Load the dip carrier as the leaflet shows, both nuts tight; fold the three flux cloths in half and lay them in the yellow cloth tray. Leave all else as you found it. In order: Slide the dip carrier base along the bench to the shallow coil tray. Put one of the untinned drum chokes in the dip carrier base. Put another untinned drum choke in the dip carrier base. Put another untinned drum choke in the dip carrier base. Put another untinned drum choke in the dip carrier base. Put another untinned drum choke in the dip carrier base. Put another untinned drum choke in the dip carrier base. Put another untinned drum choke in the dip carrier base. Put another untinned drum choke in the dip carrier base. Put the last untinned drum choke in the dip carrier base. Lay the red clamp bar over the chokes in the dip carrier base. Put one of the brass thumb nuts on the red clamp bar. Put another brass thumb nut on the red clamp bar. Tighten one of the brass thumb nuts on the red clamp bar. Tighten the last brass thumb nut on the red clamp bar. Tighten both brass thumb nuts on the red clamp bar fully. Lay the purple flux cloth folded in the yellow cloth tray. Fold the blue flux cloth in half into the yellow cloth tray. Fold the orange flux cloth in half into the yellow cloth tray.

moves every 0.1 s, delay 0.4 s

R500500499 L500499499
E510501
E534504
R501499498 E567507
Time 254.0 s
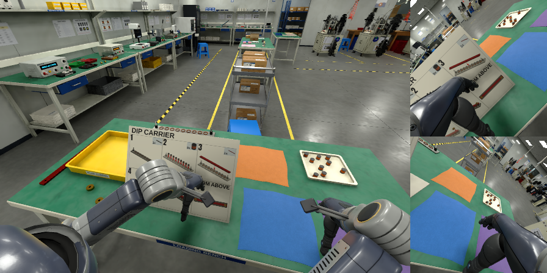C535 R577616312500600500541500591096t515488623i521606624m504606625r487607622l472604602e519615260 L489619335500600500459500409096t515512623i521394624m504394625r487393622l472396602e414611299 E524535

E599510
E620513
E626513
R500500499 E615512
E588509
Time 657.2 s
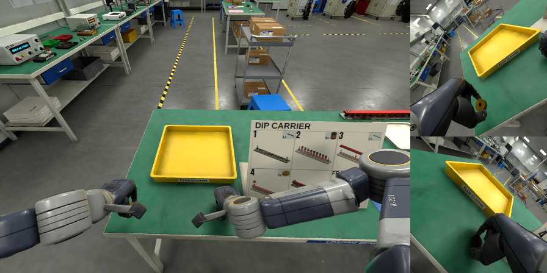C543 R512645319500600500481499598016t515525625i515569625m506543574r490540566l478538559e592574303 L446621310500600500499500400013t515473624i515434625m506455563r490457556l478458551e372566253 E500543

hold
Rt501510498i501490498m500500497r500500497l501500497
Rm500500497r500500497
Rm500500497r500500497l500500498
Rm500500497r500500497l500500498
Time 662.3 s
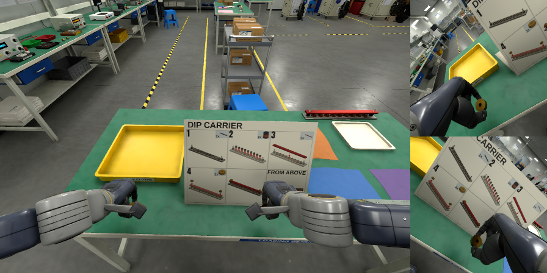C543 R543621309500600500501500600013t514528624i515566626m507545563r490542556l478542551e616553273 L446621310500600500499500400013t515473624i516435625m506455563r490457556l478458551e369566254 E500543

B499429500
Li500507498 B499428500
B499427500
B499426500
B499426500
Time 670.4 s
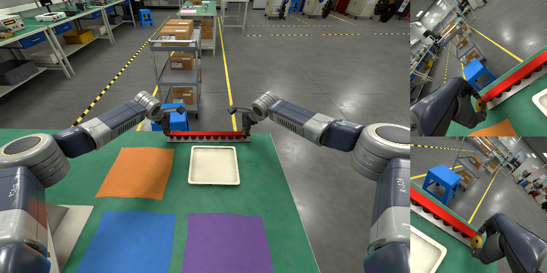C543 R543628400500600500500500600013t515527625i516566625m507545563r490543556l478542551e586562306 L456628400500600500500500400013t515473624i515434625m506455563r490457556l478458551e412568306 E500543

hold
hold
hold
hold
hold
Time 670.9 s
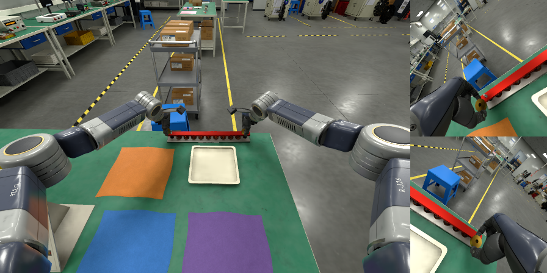C543 R543628400500600500500500600013t515527625i516566625m507545563r490543556l478542551e586562308 L456628400500600500500500400013t515473624i515434625m506455563r490457556l478458551e412569308 E500543

R501500499 L500500500500499500500
R502500500 L501500501500497500500
R503501500 L501500502500496500500
R503501499 L501500503500494500500
R505502500500501500500 L501500504500493500500
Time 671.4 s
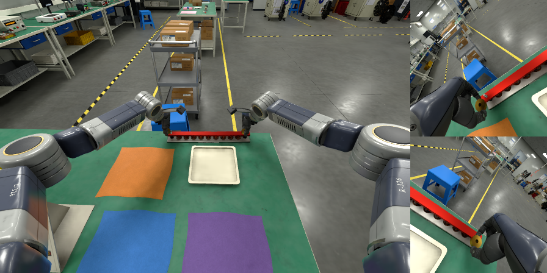C543 R543627400500600500500500600013t515527625i516566625m507545563r490543556l478542551e586562308 L456627400500600500500500400013t515473624i515434625m506455563r490457556l478458551e412569308 E500543

R506502500 L502501505501492500500
R506503500 L502501506501491500500
R506503501500501500500t502510498 L502501506500491500500
R506502501 L501501506500491500500
R506502501 L501501506500491500500
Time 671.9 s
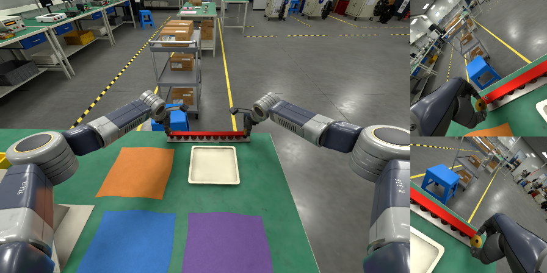C543 R546629401500600500501500600013t515527625i516566625m507545562r490543556l478542551e586563308 L457628403500600500510500401013t515473624i515434625m506455563r490457556l478458551e416569309 E500543

R505502500 L501501505500492500500
R504501500 L501501503501494500500
R503500500500501500500 L501503503501497500500
R502500499 L500505503
L500503502
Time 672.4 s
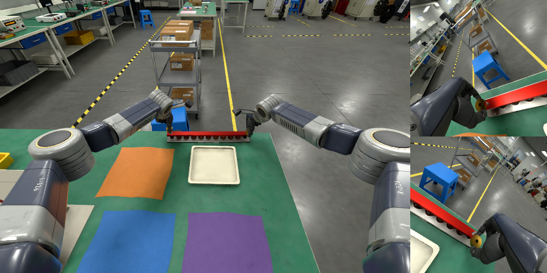C543 R549631402500600500502500600013t515527625i516566625m507545563r490543556l478542551e586564307 L457629407500600500527500404013t515473624i515434625m506455563r490457556l478458551e424569312 E500543

hold
hold
hold
hold
hold
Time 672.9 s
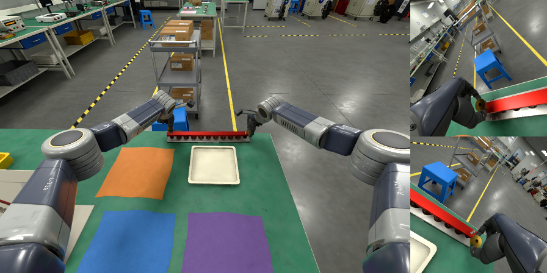C543 R550631402500600500503500600013t515527625i516566625m507545562r490543556l478542551e586565307 L458631409500600500531500405013t515473624i515434625m506455563r490457556l478458551e428570313 E500543

L500498498
hold
hold
L499499498
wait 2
L500500498499499500500
hold
L500500498
L499501498
L499501498
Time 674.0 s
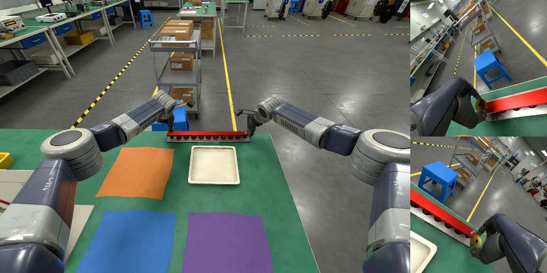C543 R550631402500600500503500600013t515527625i516566625m507545562r490543556l478542551e586565307 L458631409500600500531500405013t515473624i515434625m506455563r490457556l478458551e428570313 E500543

L499501498
hold
L500501498
hold
hold
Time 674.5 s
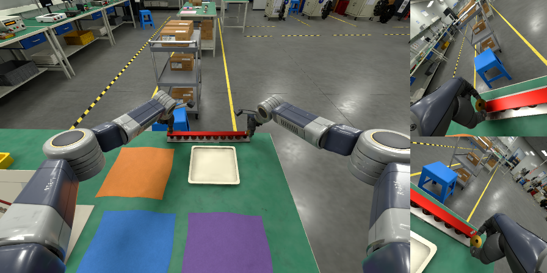C543 R550631402500600500503500600013t515527625i516566625m507545563r490543556l478542551e586565307 L458632409500600500532500405013t515473624i515434625m506455563r490457556l478458551e429570314 E500543

hold
hold
hold
L500499499
hold
hold
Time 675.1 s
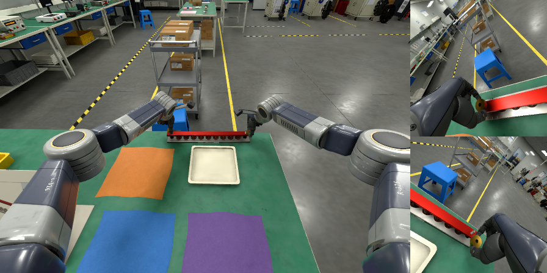C543 R550631402500600500503500600013t515527625i516566625m507545562r490543556l478542551e586565307 L458633409500600500532500405013t515473624i515434625m506455563r490457556l478458551e429570314 E500543

hold
hold
Lt502488497i502511498
L500500498t502487497
Li502512497
Lt501487497
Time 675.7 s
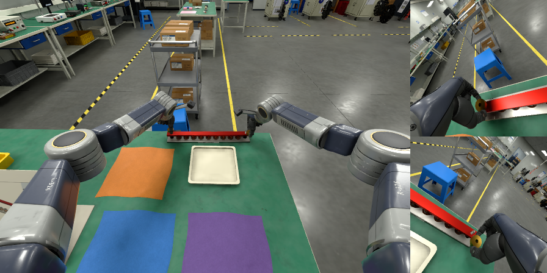C543 R550631402500600500503500600013t515527625i516566625m507545562r490543556l478542551e586565307 L458633409500600500532500405013t515473624i515434625m506455563r490457556l478458551e429570314 E500543

hold
hold
L500499499500502500500
L500500499500507500500
L499500498500510500500
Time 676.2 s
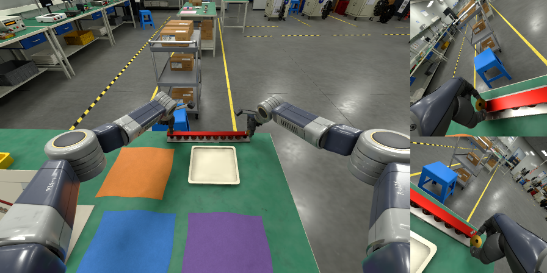C543 R550631402500600500503500600013t515527625i516566625m507545562r490543556l478542551e586565307 L458633409500600500532500405012t515472624i515434625m506455563r490457556l478458551e429571314 E500543

L499499498500512500500
L500499498501513500500
L500500498501513500500
L500500498500513499500
L500500498500513499500
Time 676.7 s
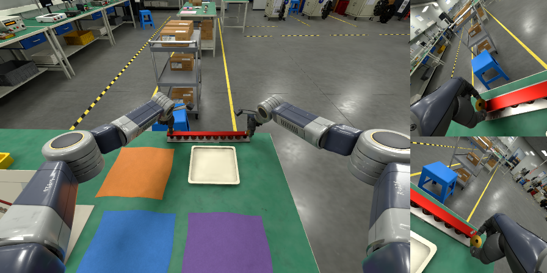C543 R550631402500600500503500600013t515527625i516566625m507545563r490543556l478542551e586565307 L458633409500600499523499403012t515472624i515434625m506455563r490457556l478458551e427571313 E500543

L500501499500512500500
L499501499500511500500
L500500498500510500500
L500501498500507500500
L500501498500504500500
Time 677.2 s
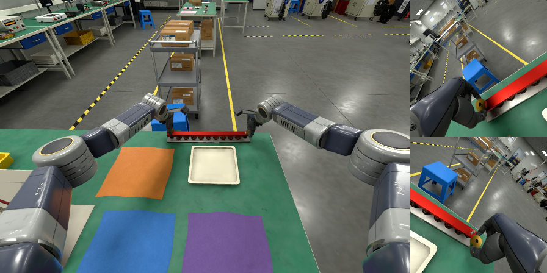C543 R550631402500600500503500600013t515527625i516566625m507545563r490543556l478542551e586565307 L458634409500600500499500400012t515472624i515434625m506455563r490457556l478458551e423574311 E500543

hold
hold
hold
L500501499
hold
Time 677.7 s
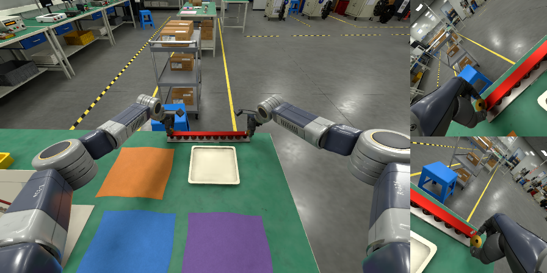C543 R550631403500600500503500600013t515527625i516566625m507545563r490543556l478542551e586565307 L458634409500600500483500401012t515472624i515434625m507455563r490457556l478458551e423576311 E500543

L500502498
hold
L500501498
hold
hold
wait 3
